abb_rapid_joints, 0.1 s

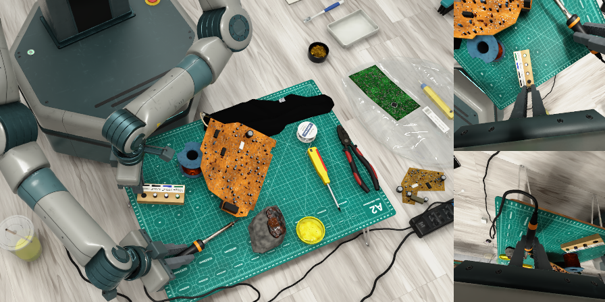R joints 46 17 -41 43 79 -75 -89, 702 -133 326, -3 62 -78, -100 -5 0, 19. L joints 45 -5 -73 76 42 -96 -53, 505 -145 353, -1 0 -100, 82 -57 -1, 11. Torso joints 379. Base. Camera 1090 -295 1584, -40 27 -88, 53 85 2
T_ROB_R: MoveAbsJ [46.2,17.1,-41.2,43.3,79.3,-74.6,-89.4], vmax, fine, tool0;
T_ROB_R: g_MoveTo 19.1;
T_ROB_L: MoveAbsJ [45.5,-5.2,-72.5,76.5,42.1,-95.8,-52.7], vmax, fine, tool0;
T_ROB_L: g_MoveTo 10.8;
Set_torso [379.0];
Set_base [0.0,0.0,0.0];

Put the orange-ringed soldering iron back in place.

T_ROB_R: MoveAbsJ [47.1,13.5,-40.7,34.2,79.6,-72.1,-95.7], vmax, fine, tool0;
T_ROB_R: g_MoveTo 0.0;
T_ROB_L: MoveAbsJ [44.4,-6.1,-73.5,74.0,40.7,-93.8,-52.5], vmax, fine, tool0;
T_ROB_L: g_MoveTo 0.4;
Set_base [-0.1,0.1,0.0];
